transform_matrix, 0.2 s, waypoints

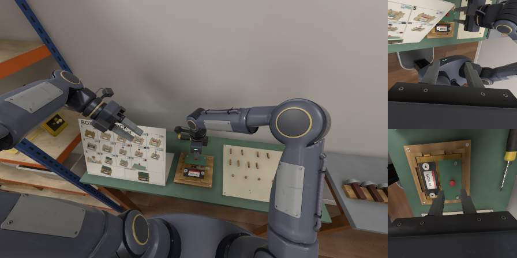R 438 52 990, 0 0 -100, 100 0 0, 32. L 334 260 1209, -2 -66 -75, 0 -75 66, 50. Base. Camera 51 13 1589, 66 10 -74, 14 -99 0
right matrix: -0.004 1.000 0.004 0.438 1.000 0.004 0.000 0.052 0.000 0.004 -1.000 0.990; gripper: 0.032
left matrix: 1.000 -0.001 -0.018 0.334 -0.013 -0.751 -0.660 0.260 -0.013 0.660 -0.751 1.209; gripper: 0.050
base: 0.000 0.000 0.000

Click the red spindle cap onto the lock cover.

right matrix: -0.007 1.000 -0.004 0.434 1.000 0.007 -0.005 0.032 -0.005 -0.004 -1.000 1.025; gripper: 0.065
left matrix: 1.000 0.011 -0.021 0.334 -0.005 -0.756 -0.654 0.260 -0.023 0.654 -0.756 1.209
base: 0.000 0.000 0.001
